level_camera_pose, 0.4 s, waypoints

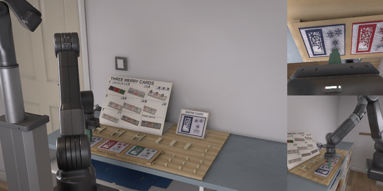R -290 713 1528, 0 100 0, 89 0 -45, 0. Base. Camera 756, 0 30 95, 100 2 0
R428678632500600500589500455000 B500500500

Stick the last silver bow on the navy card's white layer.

R428679632500600500589500455000
